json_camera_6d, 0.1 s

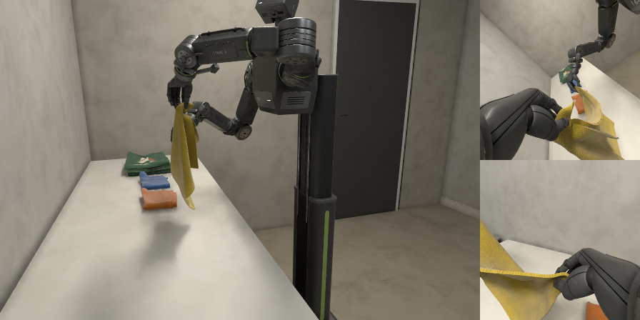R -240 -64 1344, 13 91 -38, -96 3 -27, 0, tips 13 41 101, 18 50 106, 3 46 104, -10 42 103, -23 44 92. L -178 -170 1060, -6 93 37, 46 35 -82, 0, tips 18 -40 101, 18 -53 106, 2 -47 104, -11 -43 102, -23 -45 91. Base. Camera 1372, -2 -97 -24
{"right": {"position": [-0.240, -0.064, 1.344], "rotation": [0.240, -0.404, -0.882, -0.961, 0.026, -0.274], "gripper": 0.000, "thumb": [0.013, 0.041, 0.101], "index": [0.018, 0.050, 0.106], "middle": [0.003, 0.046, 0.104], "ring": [-0.010, 0.042, 0.103], "little": [-0.023, 0.044, 0.092]}, "left": {"position": [-0.178, -0.170, 1.060], "rotation": [0.888, -0.121, 0.444, 0.456, 0.352, -0.817], "gripper": 0.000, "thumb": [0.018, -0.040, 0.101], "index": [0.018, -0.053, 0.106], "middle": [0.002, -0.047, 0.104], "ring": [-0.011, -0.043, 0.102], "little": [-0.023, -0.045, 0.091]}, "base": [0.000, 0.000, 0.000]}

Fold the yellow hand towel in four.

{"right": {"position": [-0.234, -0.075, 1.352], "rotation": [0.289, -0.290, -0.912, -0.952, 0.014, -0.306], "gripper": 0.000, "thumb": [0.019, 0.070, 0.080], "index": [0.016, 0.027, 0.094], "middle": [0.004, 0.037, 0.099], "ring": [-0.010, 0.042, 0.103], "little": [-0.023, 0.044, 0.092]}, "left": {"position": [-0.162, -0.138, 1.048], "rotation": [0.923, -0.105, 0.370, 0.383, 0.320, -0.866], "gripper": 0.000, "thumb": [0.019, -0.069, 0.081], "index": [0.016, -0.028, 0.095], "middle": [0.004, -0.039, 0.100], "ring": [-0.011, -0.044, 0.102], "little": [-0.023, -0.045, 0.091]}, "base": [0.000, 0.000, 0.000]}
